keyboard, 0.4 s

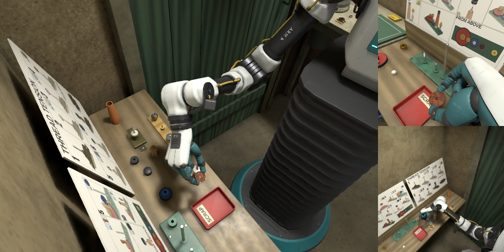R 18 637 302, 46 83 -30, -46 -6 -89, 14, tips 15 26 124, 15 66 126, 7 44 64, -10 42 58, -22 41 52. Base. Camera 774, -1 80 59, 100 1 0

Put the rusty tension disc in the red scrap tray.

> d36 f28 s37 i3 q16 j2 x14
